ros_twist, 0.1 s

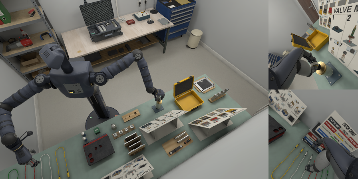R 580 -239 1124, 0 0 -100, 84 54 0, 71, tips 15 4 125, 23 89 126, 7 90 126, -10 40 66, -21 39 59. L 92 730 1006, 0 4 -100, 25 -97 -3, 5, tips 15 -37 124, 23 -57 125, 6 -58 125, -10 -43 56, -22 -42 51. Base. Camera 757 472 2153, -57 1 -82, 5 100 -3

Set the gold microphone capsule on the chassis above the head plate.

right_twist: {linear: {x: 0.000, y: 0.000, z: 0.000}, angular: {x: 0.00, y: 0.00, z: 0.00}}
right_gripper: {position: 0.071}
right_thumb: {thumb_x: 0.000, thumb_y: 0.000, thumb_z: 0.000}
right_index: {index_x: 0.000, index_y: 0.000, index_z: 0.000}
right_middle: {middle_x: 0.000, middle_y: 0.000, middle_z: 0.000}
right_ring: {ring_x: 0.000, ring_y: 0.000, ring_z: 0.000}
right_little: {little_x: 0.000, little_y: 0.000, little_z: 0.000}
left_twist: {linear: {x: 0.002, y: -0.001, z: -0.016}, angular: {x: 0.00, y: 0.00, z: 0.00}}
left_gripper: {position: 0.000}
left_thumb: {thumb_x: 0.000, thumb_y: 0.000, thumb_z: 0.000}
left_index: {index_x: 0.000, index_y: 0.000, index_z: 0.000}
left_middle: {middle_x: 0.000, middle_y: 0.000, middle_z: 0.000}
left_ring: {ring_x: 0.000, ring_y: 0.000, ring_z: 0.000}
left_little: {little_x: 0.000, little_y: 0.000, little_z: 0.000}
cmd_vel: {linear: {x: 0.000, y: 0.000}, angular: {z: 0.00}}
